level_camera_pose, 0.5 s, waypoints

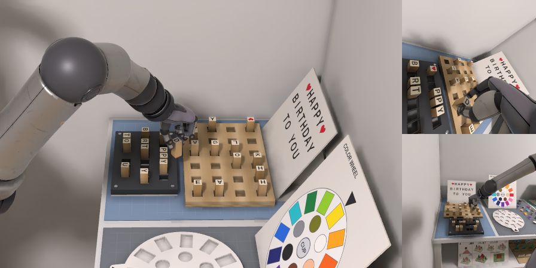R -15 832 1089, 0 100 0, 82 0 57, 5, tips 13 26 104, 13 51 105, 5 37 56, -8 35 49. Base. Camera 927, 2 60 80, 100 -4 0
R496708522500600500582500557005t500500500i500500500m500500500r500500500 B500500500

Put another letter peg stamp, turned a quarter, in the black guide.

R479709524500600500600500505000t500507498i501494498r500500501
